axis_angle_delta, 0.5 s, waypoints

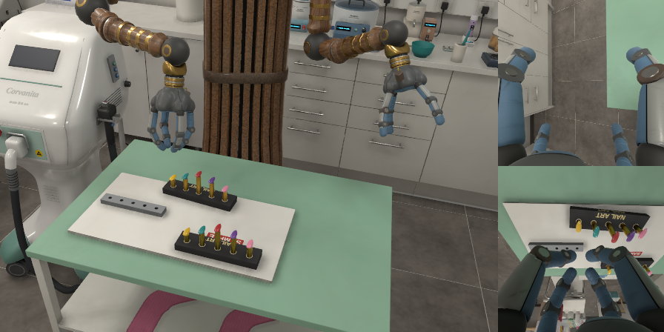R 567 -297 986, 30 -8 -95, 87 42 24, 31, tips 0 -25 179, 25 0 179, 0 25 179, -25 0 178. L 624 439 1079, 54 19 -82, 31 -95 -2, 195, tips 0 110 179, 110 0 179, 0 -110 179, -110 0 179. Base. Camera 1797 -213 1721, -83 11 -55, 10 99 4

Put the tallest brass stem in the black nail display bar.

right position: -3.0 -6.3 1.4; rotation: -0.24 -0.97 0.03 13.3; gripper: 3.1; thumb: 0.0 0.1 0.0; index: 0.0 0.0 0.0; middle: 0.0 0.0 0.0; ring: -0.1 0.0 0.0
left position: 0.0 0.0 0.0; rotation: 0.61 0.44 0.66 0.1; middle: 0.0 0.0 0.0
base: 0.0 0.0 0.0
